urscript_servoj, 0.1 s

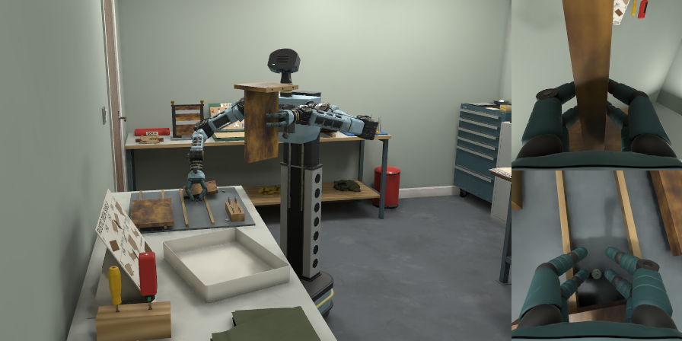R joints 42 54 -66 98 62 -43 90, 540 -186 36, 43 37 -82, 65 -76 0, 24, tips 19 -20 131, 19 20 131, -19 20 131, -19 -20 131. L joints 52 77 -42 125 18 -37 -22, 598 274 459, 99 -17 0, 17 99 0, 8, tips 19 9 130, 19 -16 130, -19 -16 130, -19 9 130. Torso joints 733. Base. Camera 2234 1468 759, -77 -59 -24, -61 80 0
servoj([0.7367, 0.9428, -1.1438, 1.7028, 1.0736, -0.7471, 1.5735]) # right
rq_move(201) # right
set_thumb([0.019, -0.020, 0.131]) # right
set_index([0.019, 0.020, 0.131]) # right
set_middle([-0.019, 0.020, 0.131]) # right
set_ring([-0.019, -0.020, 0.131]) # right
servoj([0.9120, 1.3436, -0.7325, 2.1867, 0.3090, -0.6470, -0.3901]) # left
rq_move(236) # left
set_thumb([0.019, 0.009, 0.130]) # left
set_index([0.019, -0.016, 0.130]) # left
set_middle([-0.019, -0.016, 0.130]) # left
set_ring([-0.019, 0.009, 0.130]) # left
set_torso([0.733])
set_base([0.000, 0.000, 0.0000])

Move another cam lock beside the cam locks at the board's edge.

servoj([0.7358, 0.9448, -1.1437, 1.7056, 1.0730, -0.7462, 1.5748]) # right
rq_move(223) # right
set_thumb([0.019, -0.015, 0.131]) # right
set_index([0.019, 0.015, 0.131]) # right
set_middle([-0.019, 0.016, 0.131]) # right
set_ring([-0.019, -0.016, 0.131]) # right
servoj([0.9102, 1.3445, -0.7297, 2.1895, 0.3011, -0.6467, -0.3849]) # left
rq_move(255) # left
set_thumb([0.019, -0.022, 0.109]) # left
set_index([0.019, 0.031, 0.089]) # left
set_middle([-0.018, 0.030, 0.093]) # left
set_ring([-0.019, -0.035, 0.089]) # left
set_base([0.000, 0.000, 0.0001])
